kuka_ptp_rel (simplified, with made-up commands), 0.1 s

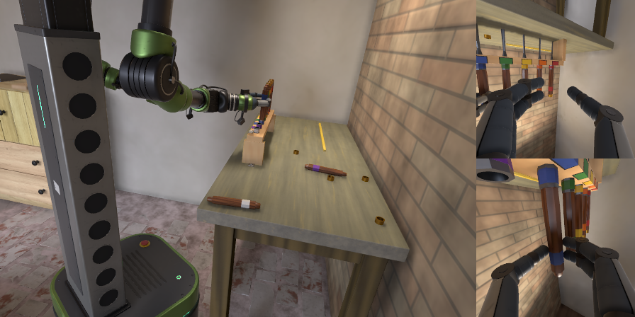R joints -25 -23 100 -95 -64 13, 502 -191 966, 100 3 -1, -3 100 1, 21, tips 0 -19 144, 12 19 145, -12 19 145. L joints -43 -19 92 -92 -59 7, 482 43 900, 91 -38 -19, 40 92 4, 35, tips 0 27 146, 12 -26 146, -12 -25 147. Torso joints 698. Base. Camera -362 -863 1181, 68 61 -39, 69 -72 8

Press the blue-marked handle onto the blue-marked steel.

R: PTP_REL {A1 0.08, A2 -0.57, A3 2.66, A4 1.01, A5 0.20, A6 -2.32}
R: GRIP(21.3)
L: GRIP(35.4)
